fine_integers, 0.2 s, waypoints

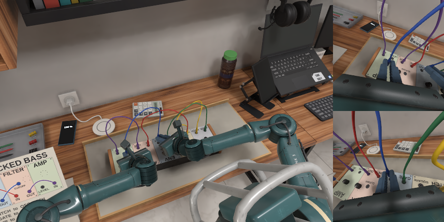R 562 48 109, 79 36 -49, 41 -91 0, 8. L 505 195 141, 80 17 -57, 20 -98 -1, 8. Base. Camera -50 231 919, 66 -23 -71, -32 -95 0
56224,4791,10920,-24864,-5376,-14542,848,50476,19474,14065,-26880,-2633,-13969,848,0,0,0

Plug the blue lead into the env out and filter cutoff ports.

56225,4806,10253,-24864,-5363,-14550,48,50473,19473,14065,-26879,-2633,-13968,47,12,-6,0
